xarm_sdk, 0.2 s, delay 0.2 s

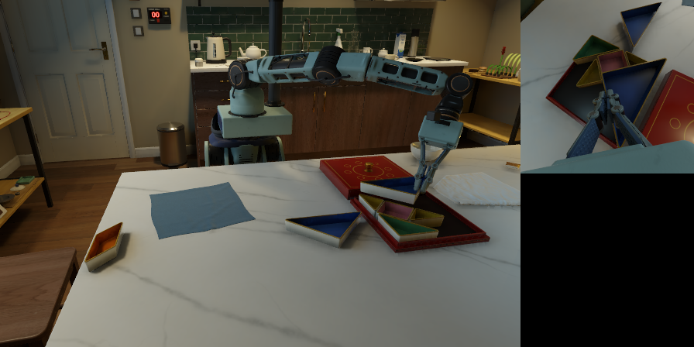R 623 369 79, 33 -43 -84, -72 -70 7, 2. Base. Camera 1358 -216 477, -90 18 -40, 20 98 0
arm.set_servo_cartesian([622.6, 369.2, 79.4, 175.0, -32.5, -43.1])
arm.set_gripper_position(11)
base.move(0.0, 0.0, 0.0)

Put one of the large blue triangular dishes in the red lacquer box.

arm.set_servo_cartesian([619.9, 374.2, 68.7, 174.5, -32.7, -42.8])
arm.set_gripper_position(0)
base.move(-0.1, 0.0, 0.0)
